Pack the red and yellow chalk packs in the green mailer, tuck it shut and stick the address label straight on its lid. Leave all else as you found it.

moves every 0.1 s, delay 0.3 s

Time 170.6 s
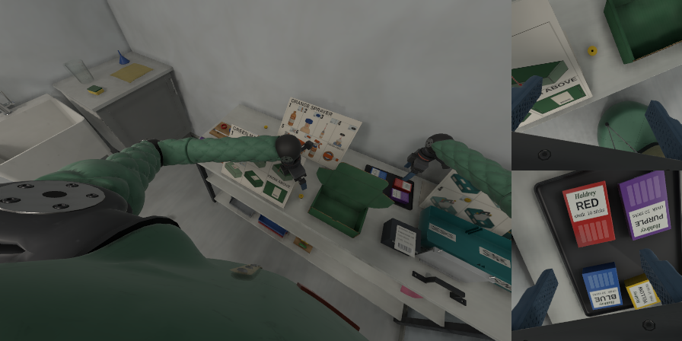C555 R689701384500600499447499415088e661601267 L537662353532594513537500407110e395631356

hold
R497497500 L498499501
hold
R498496499 L498498499
hold
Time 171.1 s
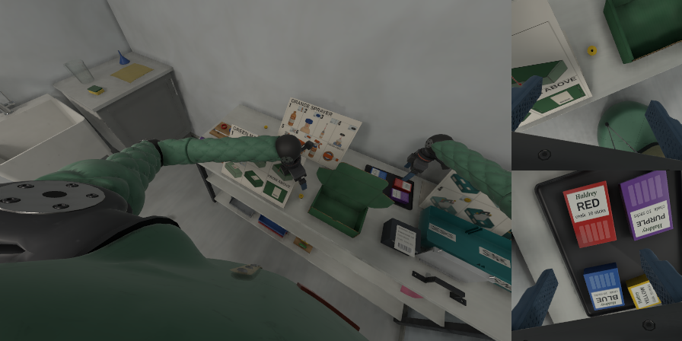C555 R690701384500600500447500415088e662602267 L537662353532594513537500407110e395631357

hold
hold
R505512494500500500488 L498499500
R512526490500500500479
R513530489
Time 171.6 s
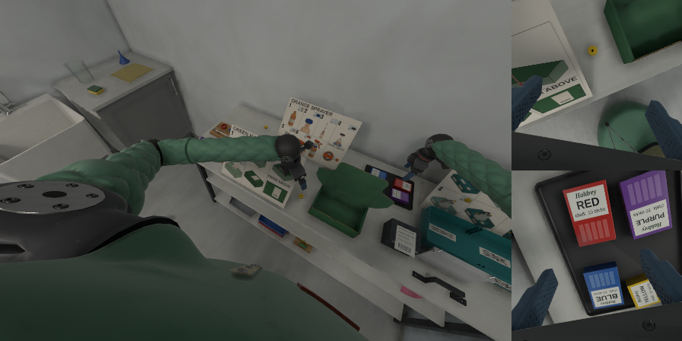C555 R689701384500600500447500415088e662601266 L537662353532594513537500407110e395631357

R510527492e481515521
R505526494500500499500
R501520498
R499517498
R498514498
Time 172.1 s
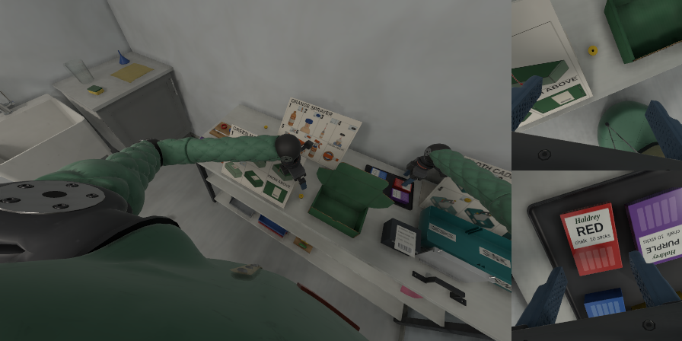C555 R695714380499600500447499415067e658607268 L537662353532594513537500407110e395631357

R499508498
hold
hold
R498496499500500500460
R498497499500500500460
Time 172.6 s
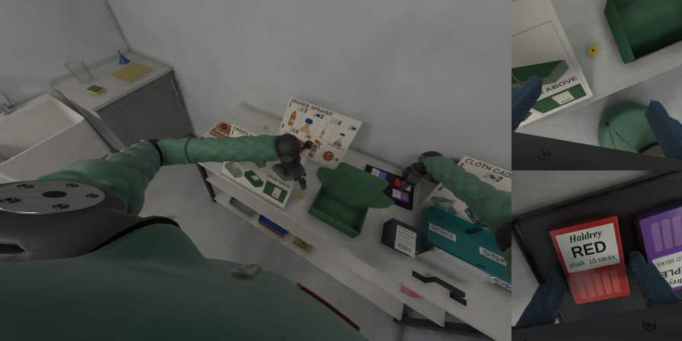C555 R696724379500600500447500415067e653612272 L537662353532594513537500407110e395631357

R498497499500500500460
R498497499500500500460
R498497499500500499490
R499497499500500499490
R499498499500500500490
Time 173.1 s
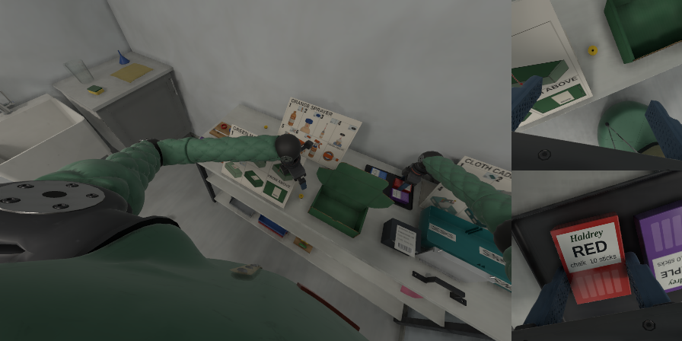C555 R696723379500600500447499415057e653612272 L537662353532594513537500407110e395631357

hold
hold
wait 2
R497481498500499500500
R495464496500497500500
R493454491501494500500e520479486
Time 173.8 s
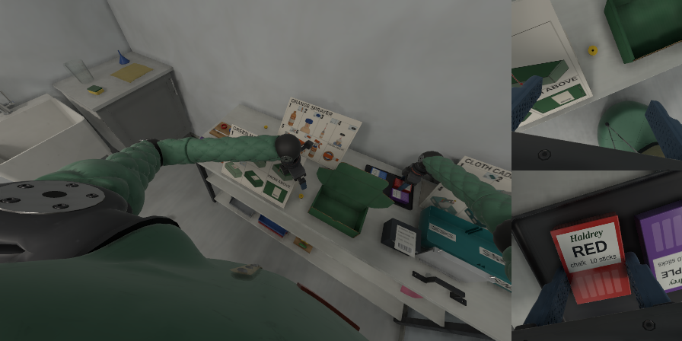C555 R696723379500600500447500415057e653612272 L537662353532594513537500407110e395631357

R488455487500490500500
R486451484500487500500
R482452482500484500500
R480454479500483501500
R478456476499483501500e515481478
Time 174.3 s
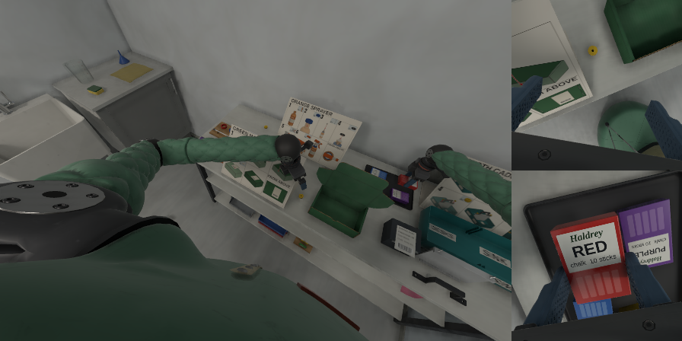C555 R693707376501600500455501411057e664603261 L536662353532594513537500407110e395631357

R476462472499483500500e513483477
R474467468499482500500e512485474
R472475463499483501500e510488473
R470480460500483501500e509490471
R469483458500482500500e508490471
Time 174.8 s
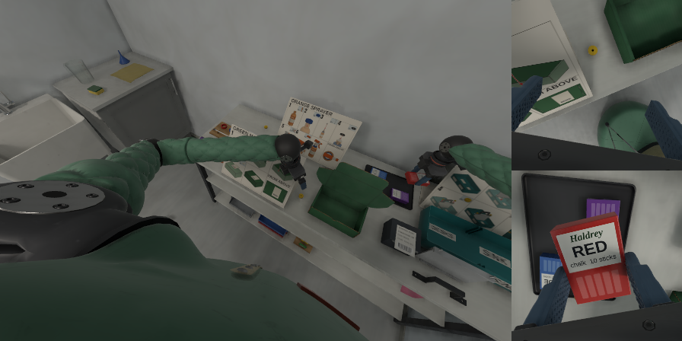C555 R682684365501600501484501401057e675591242 L536662354532594513537500407110e395631357

R469485458499483500500e507490472
R468487457499483501500
R469490457499483501500
R469494455499482500500
R469496455500482500500
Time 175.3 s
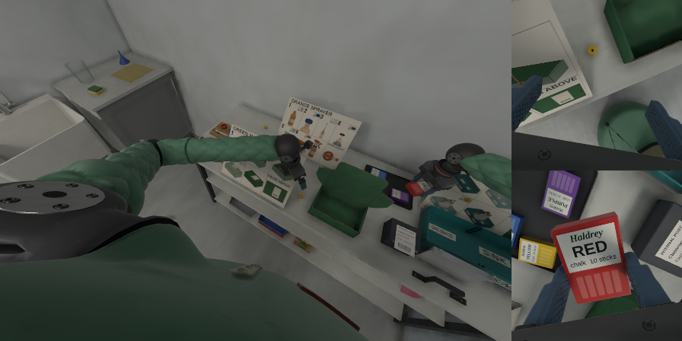C555 R666674344501600501517501401057e682582222 L536662354532594513537500407110e395631357

R467498458500483501500
R465501463499483500500e500497486
R460504470499483500500e500499495
R457506480500483500500
R453509488500483500500
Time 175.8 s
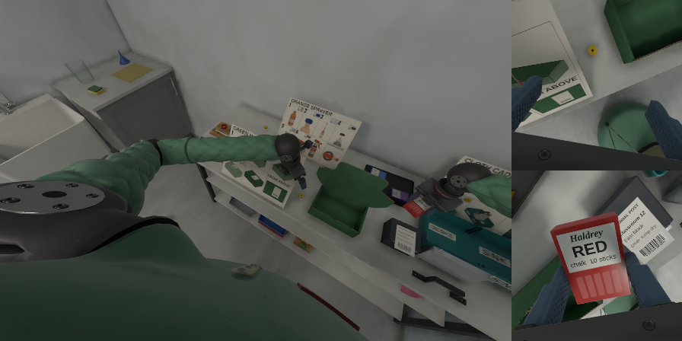C555 R650671321500600501548501412057e683578204 L537662354532594513537500407110e395631358

R449510494500483500500
R449510501499486500500
R449510507500488500500e495520536
R451509513500491501500e493520542
R453509518500495500500e490522546
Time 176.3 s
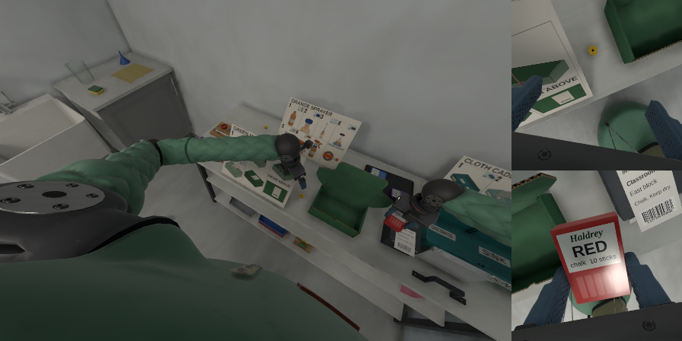C555 R626676311500600501574500432057e683581206 L537662355532594513537500407110e395631358

R454509523500497500500e487524549
R454508526e484525550
R455508526500499500500e482524550
R458507524e481521547
R473504515501499500500
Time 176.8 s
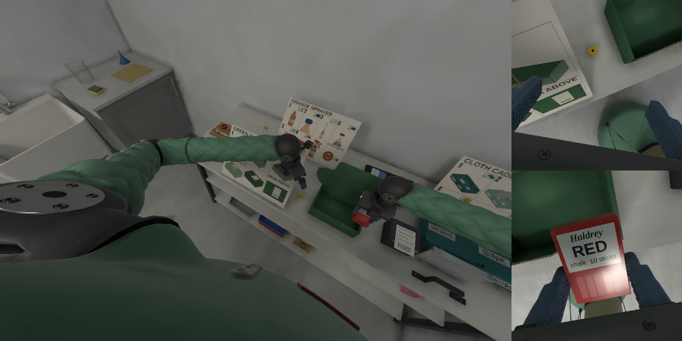C555 R600683319500600500583500444057e678593227 L537662354532594513537500407110e395631358

hold
hold
R500498498
hold
hold
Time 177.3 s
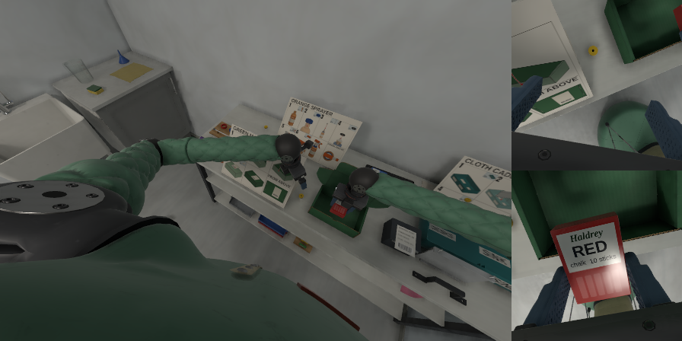C555 R584686329500600500584500445057e672601243 L537662354532594513537500407110e396631357

R500499500
R500499499
hold
hold
R500511514
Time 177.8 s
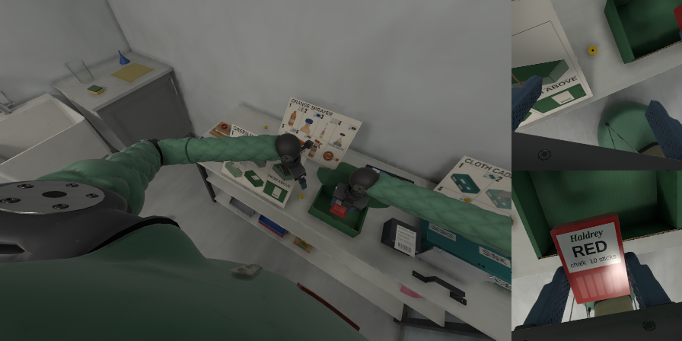C555 R584686329500600500584500445057e672601244 L537662354532594513537500407110e396631357

R501525528
R501532531
R501534527
R501536518e485516517
R501539510e486516514
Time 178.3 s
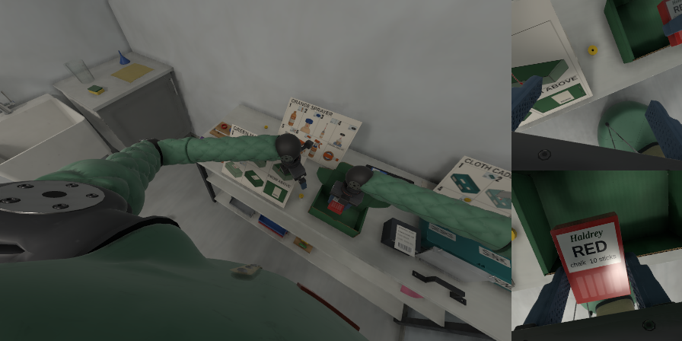C555 R585694337500600500584500445057e670604248 L537662354532594513537500407110e396631358

R502537505
R501535502
R501531501
R500524500500500499512
R499512499
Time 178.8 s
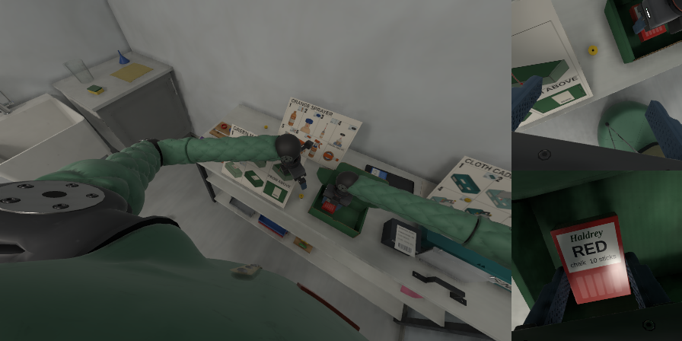C555 R586715344500600500584500445057e663613254 L537662354532594513537500407110e396631357

R499503499
hold
hold
hold
hold
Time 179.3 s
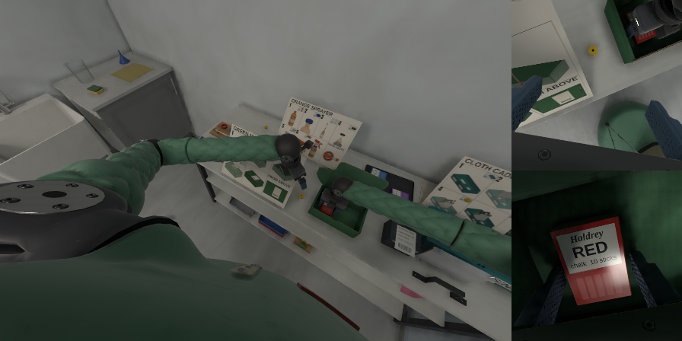C555 R586724345500600500584500445069e659618255 L537662354532594513537500407110e396631357

hold
R500498499
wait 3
R499476497e505489502
R498455495e511481499
R501448492e514478495
R506454487500500500504e515479491
R514460483e517478484
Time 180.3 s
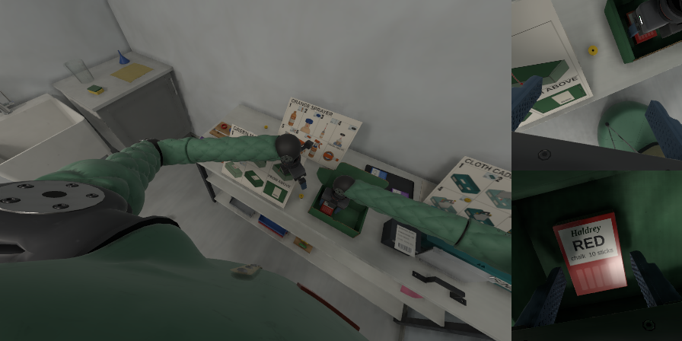C555 R586717344501600500584500445069e661617255 L537662354532594513537500407110e396631357

R521466479500500501509e517479477
R528471474e519478470
R533475470499500500504
R535477468
R535477469500500500505
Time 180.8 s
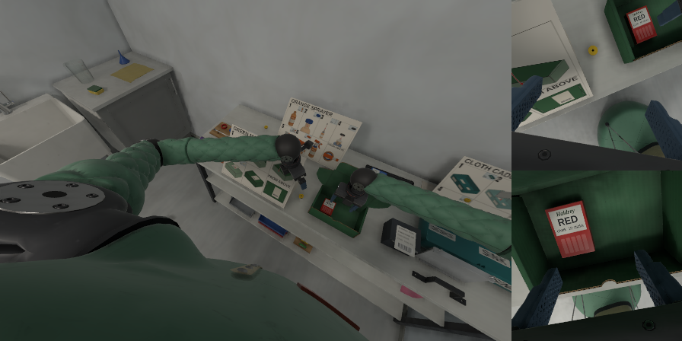C555 R594696336500600501584501445078e670604245 L537662354532594513537500407110e396631357

R536478470
R537478473e511476463
R538479478499499500500e509476468
R542481482e507478469
R545483488500498500500e505480473
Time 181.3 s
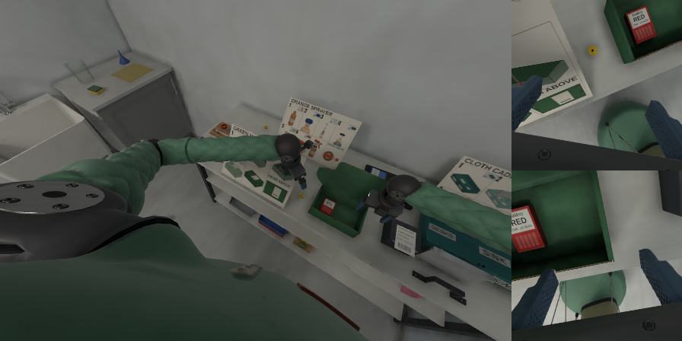C555 R613683320500600501584501445087e680591222 L537662354532594513537500407110e395631358

R547485495500497499500
R545487504500497499500
R541489512500497500500
R536493523500497500500
R533495533500498499500
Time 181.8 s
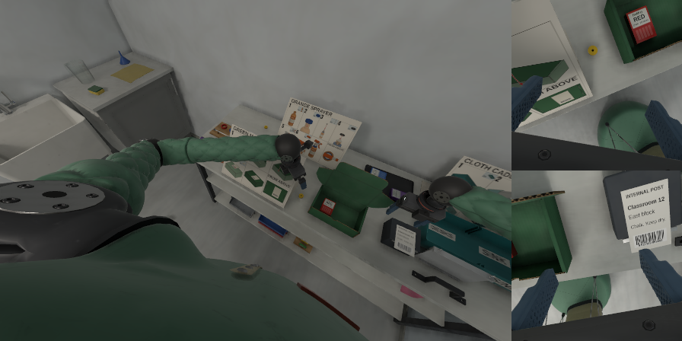C555 R638675314500600500586500448087e684578204 L537662354532594513537500407110e395631358

R528498540500498499500
R526500543500497499500e497508541
R520504544500497500500e495510546
R515507545500497500500e493513547
R510512545500497499500e490516550
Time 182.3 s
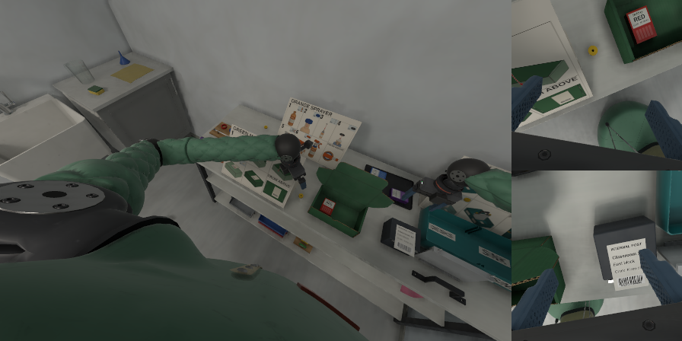C555 R657673330500600500588500453087e683578210 L537662355532594513537500407110e395631358

R505516546501498499500e487518551
R498520543501498499500e485519550
R492524539501497499500e483520548
R485528536501497499500
R480531531500497499500
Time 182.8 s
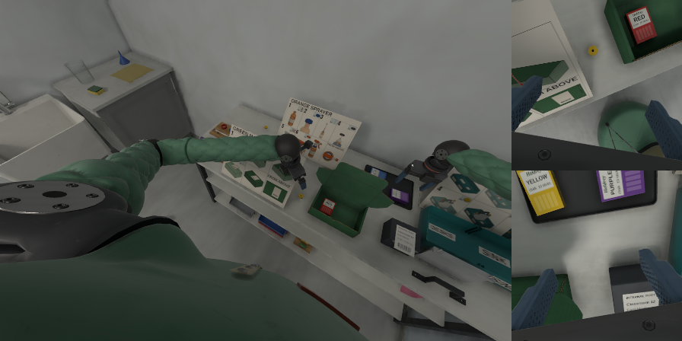C555 R664680355499600500590501457087e680584233 L536662354532594513537500407110e395631357

R475534526500497499500
R473532523
R481520513501499500500
R492507504
R500498499
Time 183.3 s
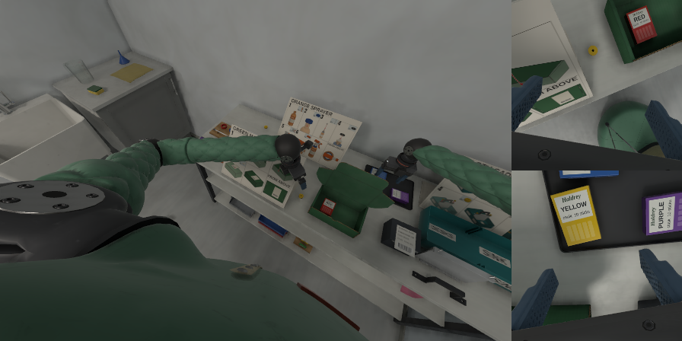C555 R655697373500600500593500463087e671595253 L537662354532594513537500407110e395631357

hold
hold
hold
R498498500
R497498500
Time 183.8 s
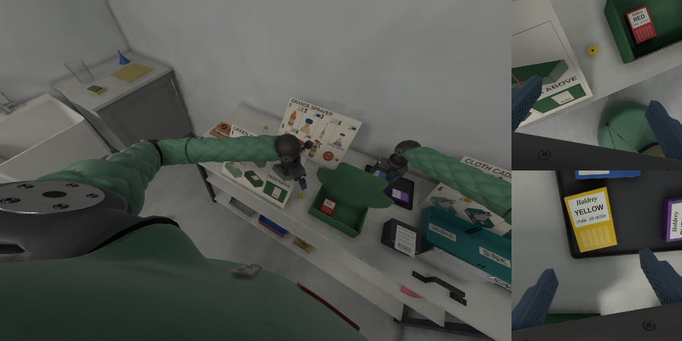C555 R652701375500600500593500463087e668598257 L537662353532594513537500407110e395631357

hold
hold
hold
R503512507500499500491e488508519
R506525514500499500484
R505529515
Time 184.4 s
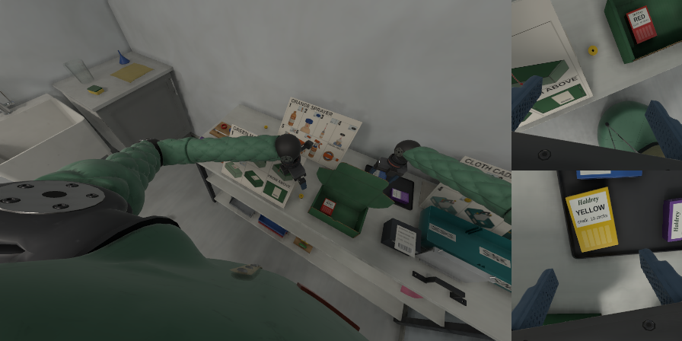C555 R652701375500600500593500463087e668598257 L537662353532594513537500407110e395631357

R503528512
R501525507
R500520502
R500517499
R499514498
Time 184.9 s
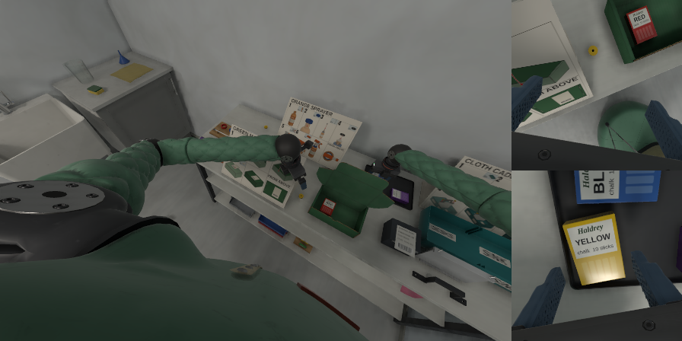C555 R655715382499600500593501464071e661605265 L537662353532594513537500407110e395631357

R499507499
R499501499500500499500
hold
R499498500500500500460
R499498499500500500460
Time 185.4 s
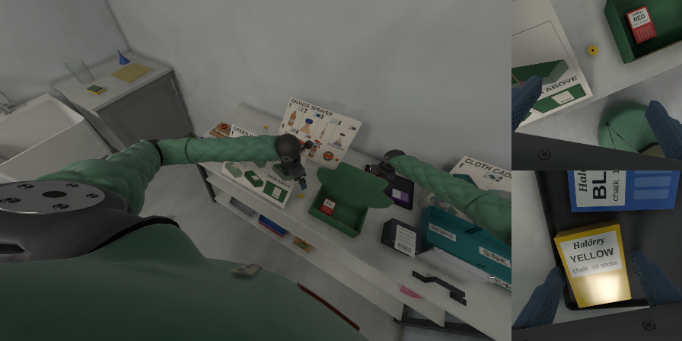C555 R655723382500600500593500464071e657610268 L537662353532594513537500407110e395631357

R499498499500500500460e493501510
R499498499500500500460
R500498500500500500490
R499498499500500500490 L499499499
R499498499500500500490
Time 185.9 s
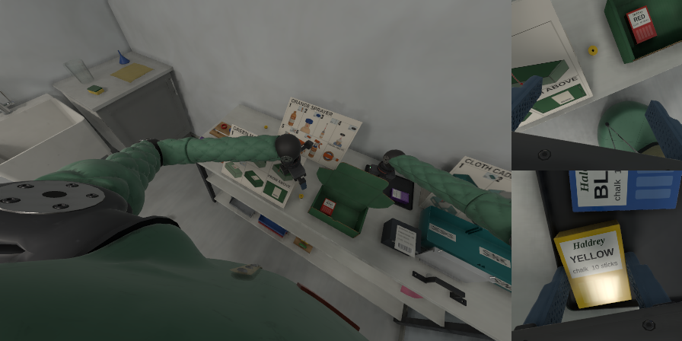C555 R655723382500600500593500464057e657609268 L537662353532594513537500407110e395631357

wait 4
R500481497
R502463494
R507454488500501500500
R509456483500502500500e516480486
R513454478500503500500e518477482
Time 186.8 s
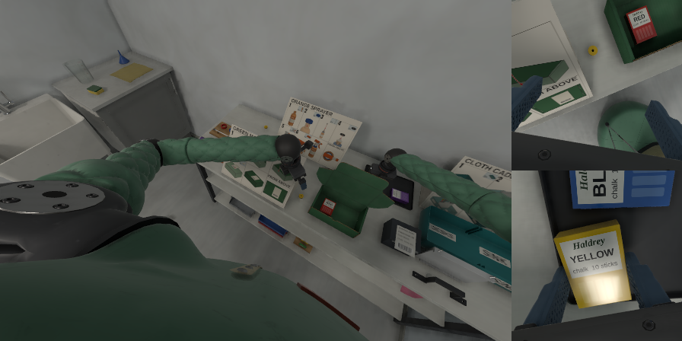C555 R655718381500600500593500464057e658608267 L537662353532594513537500407110e395631356

R515452474500503500500
R514454471500503500500
R511458468499502500500
R507462462499502500500
R502468459499503501500e513483468
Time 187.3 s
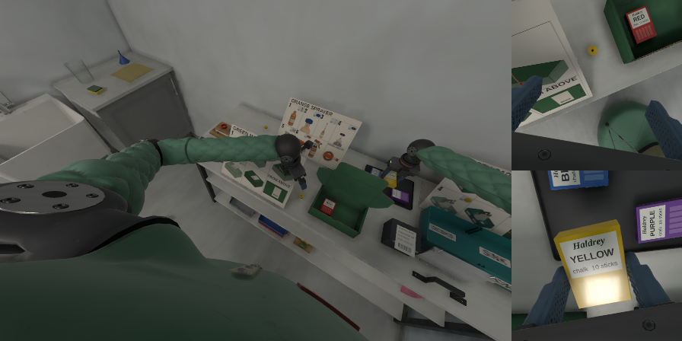C555 R662694371500600501592500460057e671594253 L537662353532594513537500407110e395631357

R497473454500503501500e512484466
R492477450500503500500e511485461
R487482448500503500500
R482486451499503500500
R476491451499503500500
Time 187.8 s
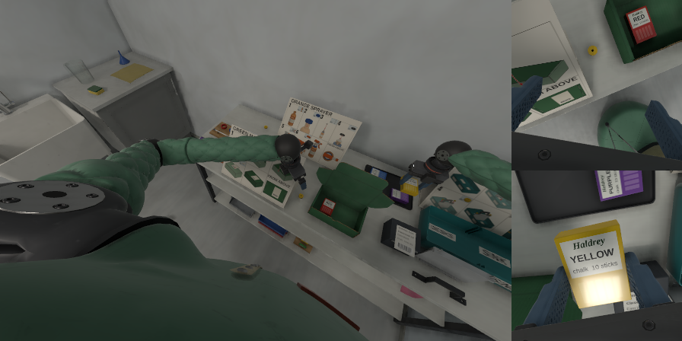C555 R663677349500600501590500456057e680583231 L536662354532594513537500407110e395631357

R472496453499503500500
R468499456e501495476
R464501462500502501500e500497483
R458504470500503501500e499503493
R454507479500503500500e499508503
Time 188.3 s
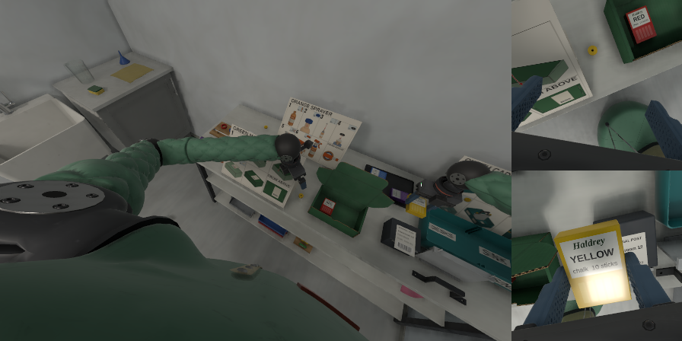C555 R652672323501600500587499451057e683577208 L537662354532594513537500407110e395631358

R451509488499502500500
R447511495499502500500
R447512503500502500500
R448512509
R449512515500501501500e491524544
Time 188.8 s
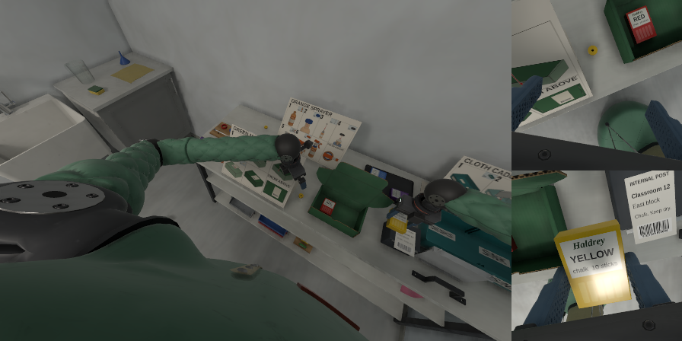C555 R629677311500600500585500447057e683579204 L537662355532594513537500407110e395631358

R452511520e489523548
R452511524e485526551
R455511524e483526548
R472506515e488516531
hold
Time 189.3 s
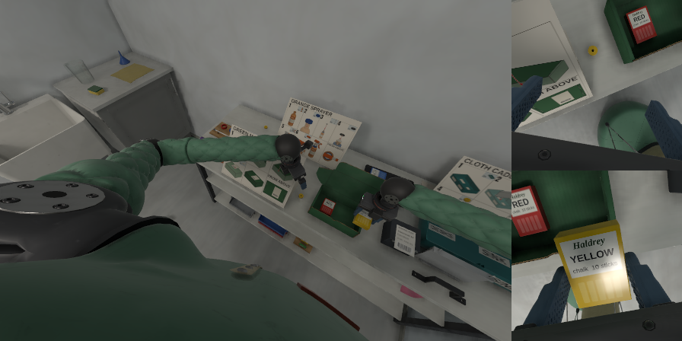C555 R601684319500600500584500445057e680591223 L537662354532594513537500407110e395631358

R499498499501500500500
hold
R501500500
R511511509
R521522518
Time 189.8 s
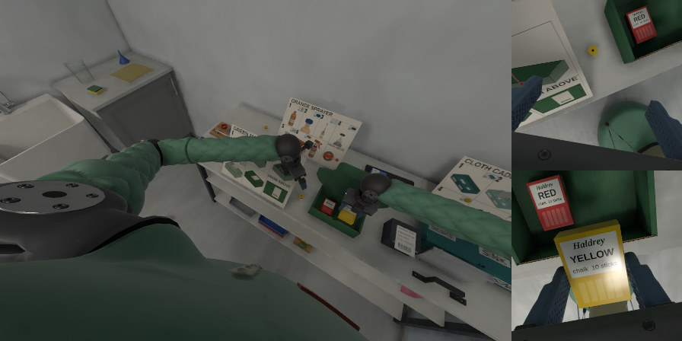C555 R592687324500600500584500445057e675598235 L537662354532594513537500407110e396631357

R523529520
R520531517
R513536512e492512513
R507538507
R503536504
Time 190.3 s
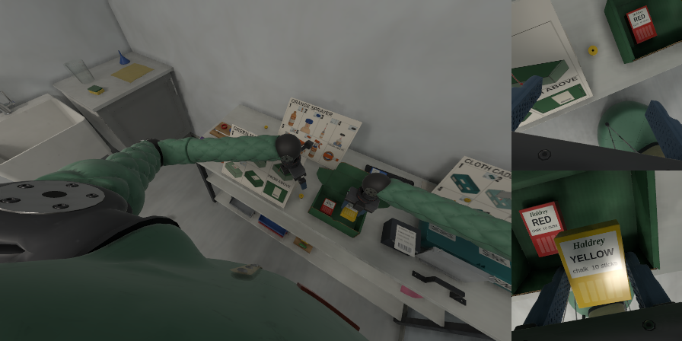C555 R601698331499600500584500445057e674600236 L537662354532594513537500407110e396631357

R501534502
R500529501
R500523500500500499512
R499512500
R499503500
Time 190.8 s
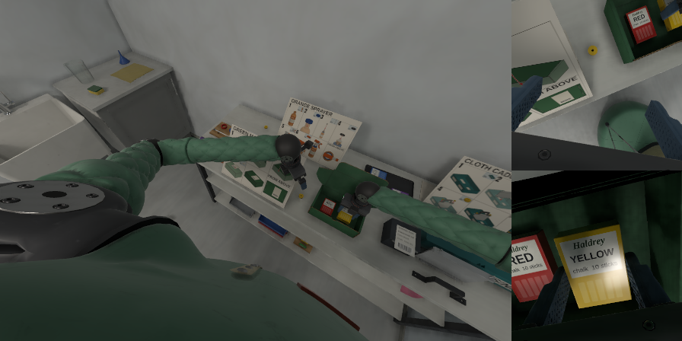C555 R604718335500600500584500445057e670608240 L537662354532594513537500407110e395631357

hold
R499498499
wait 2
R497477496e505490501 L505499501500504501491
R495455492e511480496 L511498503500508502483
R497450490501498500500e512478491 L514498504500509502500
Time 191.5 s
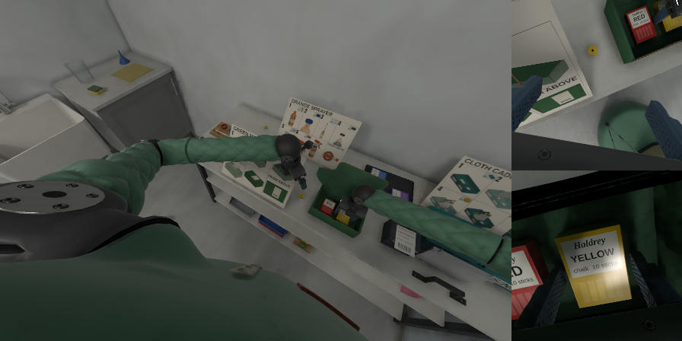C555 R604723335500600500584500445069e668612241 L537662354532594513537500407110e395631357

R500457489502496501497e511480488 L513498503500509502491
R504463488503493501500 L513498504501509502500
R509469487504490501500 L513498504501509502492
R513476486505486501500 L513498505500509503500
R516480485507484502497 L513497505500509503491
